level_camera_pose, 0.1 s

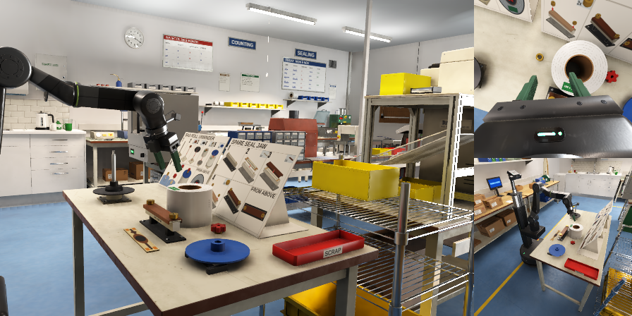R -218 171 1192, 24 91 35, 83 0 -56, 64. Base. Camera 350, 0 11 99, 100 -3 0
R446543548524591535583500444064 B500500500

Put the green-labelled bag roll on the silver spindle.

R456543540523593530580500440064
